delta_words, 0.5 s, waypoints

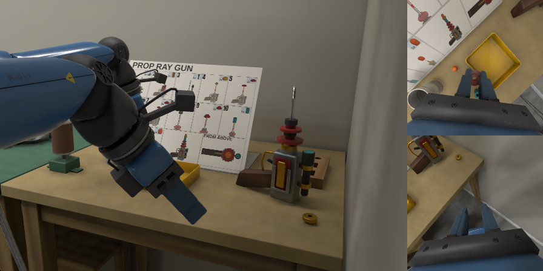R -16 240 480, 55 79 27, 44 0 -90, 31. L -133 263 871, 32 94 10, 26 1 -97, 20. Base. Camera 356, 1 27 96, 100 -2 0

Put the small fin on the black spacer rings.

R right 0 L right 148 up 103 near 57 cw 17 close 20 B500500500
